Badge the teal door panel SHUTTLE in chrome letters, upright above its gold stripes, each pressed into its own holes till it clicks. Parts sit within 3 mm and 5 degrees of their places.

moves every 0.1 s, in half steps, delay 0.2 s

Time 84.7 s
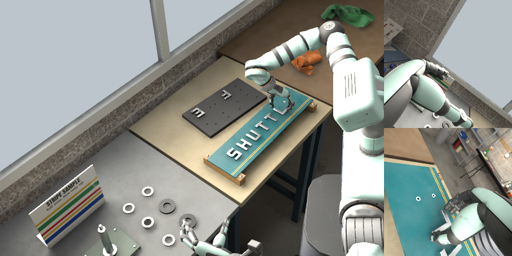C545 R561803572500600500598500478053t513507605i518572606m504573605e604732586 L491728396495516599600503504081t513510603i518411604m503411605e571762322

R426492506500432500500m500499500
R414498508500422500500
R411498509500420502500
R411498509502418502500
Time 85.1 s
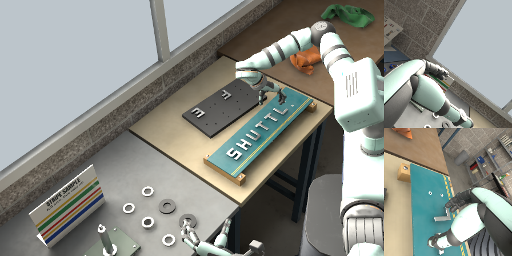C545 R550798573500600500599500515060t512503605i518576606m504576605e593731584 L491727396495516599600503504081t513510603i518411604m503411605e571762322

R412498507502416502500
R412496507500416502500
R411498509500416502500
R409498509502416502500
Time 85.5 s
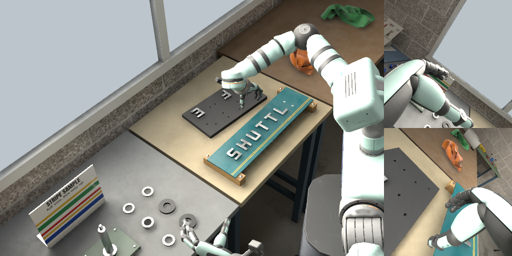C545 R527798575501600500566500575060t512503605i518576606m504575605e577729578 L491728396495516599600503504081t513510603i518411604m503411605e571762322

R409500509502418502500
R412502507500416502500
R411504509499416504500
R413510510499418504500
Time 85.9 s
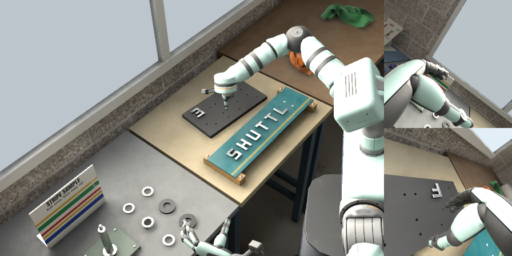C545 R509798577501600500517499599060t512503605i518576606m504575605e572729575 L491728396495516599600503504081t513510603i518411604m503411605e571762322

R417518508500422502500
R430524506497434504500
R444526505497448504500
R467522505499468504500
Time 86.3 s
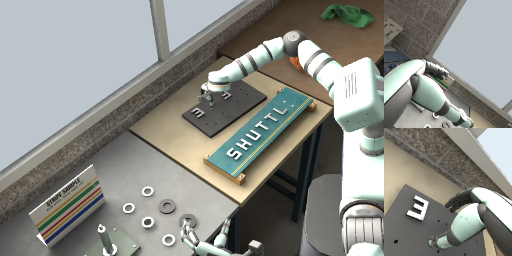C545 R488801579502600501451500587060t512503605i518576606m504575605e569736575 L491728396495516599600503504081t513510603i518411604m503411605e571762322

R485516504499484504500
hold
hold
hold
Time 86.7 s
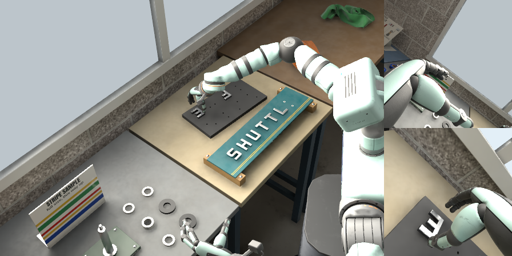C545 R481806579501600500434500575060t512503605i518576606m504575605e568739574 L491728396495516599600503504081t513510603i518411604m503411605e571762322

R502504500
R502510500
R502516500
R502522498
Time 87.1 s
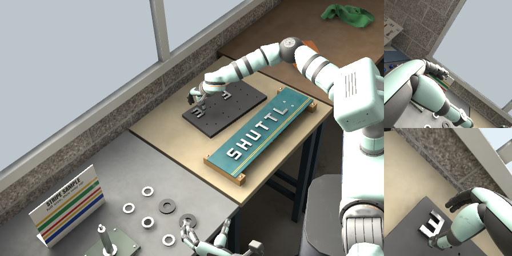C545 R481806580500600500434500575060t512503605i518576606m504575605e568740574 L491728396495516599600503504081t513510603i518411604m503411605e571762322

R504520499
R502516500t500502500i500499500m500497500
R502510500t500504500i500496500m500495500
R502504500t500504500m500495500
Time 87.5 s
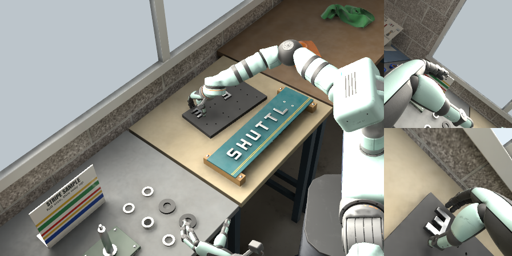C545 R481811579500600500434500575060t512503605i518576606m504575605e567742574 L491728396495516599600503504081t513510603i518411604m503411605e571762322

Rt500504500i500496500m500496500
Rt501500500i500501500m499500500
R504498501t500505500i500498500m500498500
Rt500501500i500499500m500498500
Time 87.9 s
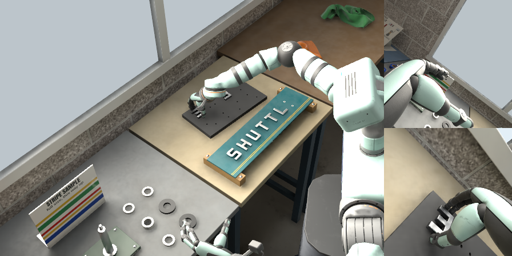C545 R481813579500600500434500575050t513508605i518572606m503570605e567743574 L491728396495516599600503504081t513510603i518411604m503411605e571762322

Rt500504500i500496500m500495500
Rt500504500i500496500m500495500
Rt500499500i500496500m500501500
Rt500499500i500495500m500501500
Rt500503500i500499500m500498500
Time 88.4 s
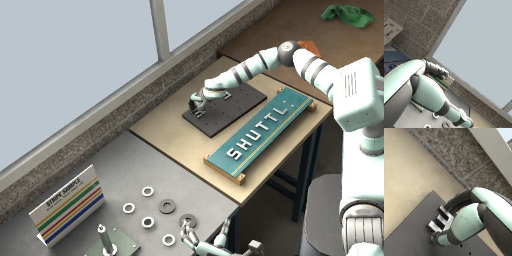C545 R481813579500600500434500575046t513509605i517568606m503567606e567743574 L491728396495516599600503504081t513510603i518411604m503411605e571762322

Rt500511499i500495499m500495499
Rt501517498i500492499m500494499
Rt501517497i500490498m500494498
Rt501518497i500489498m500492498
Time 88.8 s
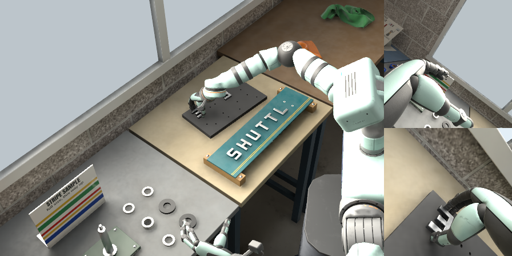C545 R481813579500600500434500575044t513510605i518567605m503567605e567743574 L491728396495516599600503504081t513510603i518411604m503411605e571762322

hold
hold
R502490500
R502482500
R502474500
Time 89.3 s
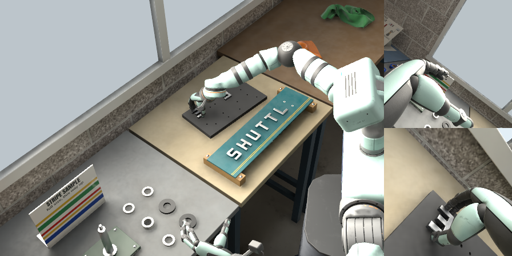C545 R481813579500600500434500575043t513511604i518566605m503566605e567743574 L491728396495516599600503504081t513510603i518411604m503411605e571762322

R504466501
R510460500500506500500
R520460499500518500500
R540462503500536500500
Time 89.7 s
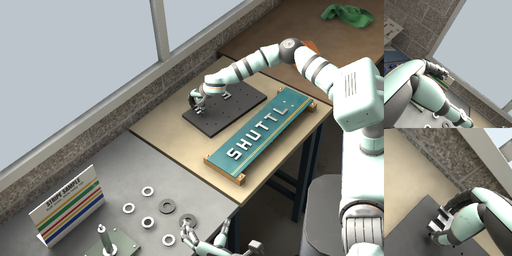C545 R482807579500600500434500575043t513511604i518566605m503566605e568740574 L491728396495516599600503504081t513510603i518411604m503411605e571762322

R560470502500556498500
R577480503500574498500
R589488503500584500500
R595494504500588500500
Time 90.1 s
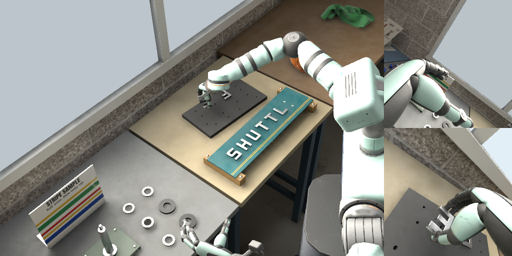C545 R492800580500600500463500593043t513511604i518566605m503566605e571734575 L491728396495516599600503504081t513510603i518411604m503411605e571762322

R595498504500592498500
R595498504498592498500
R597498504498592498500
R597498504500592498500
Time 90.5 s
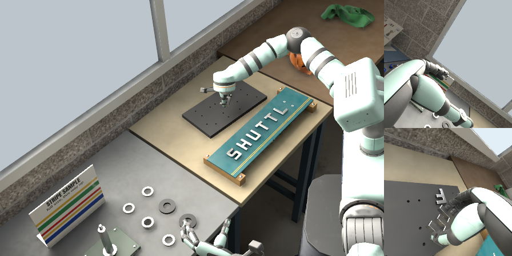C545 R512799580499600500528500596043t513511604i518566605m503566605e573730576 L491728396495516599600503504081t513510603i518411604m503411605e571762322

R597498504500592498500
R597500504498592498500
R597500504498592498500
R597498504498592498500
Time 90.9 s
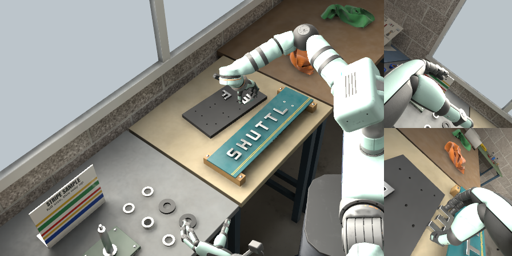C545 R532799581499600501583501556043t513511604i518566605m503566605e580730579 L491728396495516599600503504081t513510603i518411604m503411605e571762322

R597500504498592498500
R597502504498590498500
R595506504498588498500
R585508502498580500500
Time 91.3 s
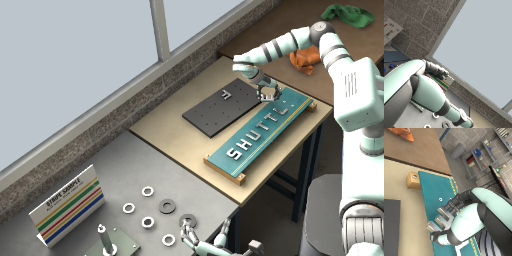C545 R553800582500600500599501490043t513511604i518566605m503566605e595732585 L491728396495516599600503504081t513510603i518411604m503411605e571762322

R569508501500566500500
R546508502500546500500
R526508500498526500500
R512506500
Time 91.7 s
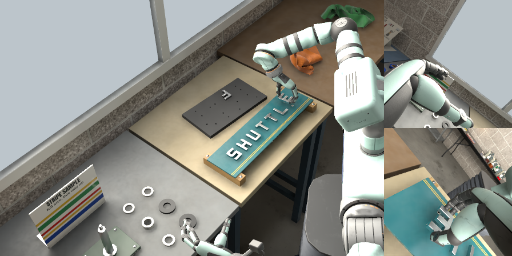C545 R570802583500600501579501439043t513511604i518566605m503566605e613730586 L492727396495516599600503504081t513510603i518411604m503411605e571762322

R504502501500502498500
R502500500
hold
hold
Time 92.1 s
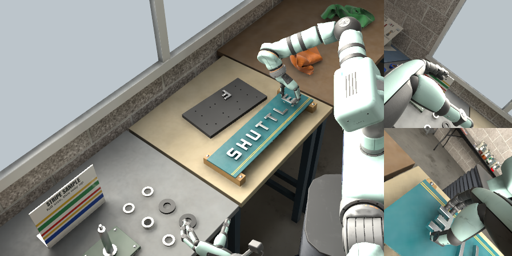C545 R572804583501600500574500433043t513511604i518566605m503566605e616729585 L491728396495516599600503504081t513510603i518411604m503411605e571762322

hold
R502498498
R502500498500498500500
R504502499
R504502501500498500500
R502502500
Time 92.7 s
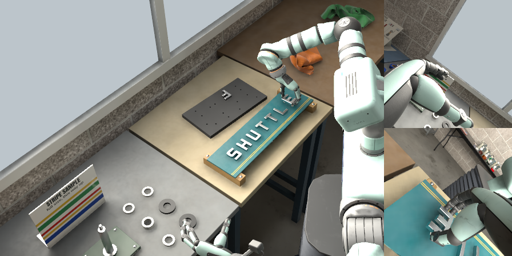C545 R572804583501600500575500434043t513511604i518566605m503566605e616729585 L491728396495516599600503504081t513510603i518411604m503411605e571762322

R502504498
R502506498
R502506500
R502504500
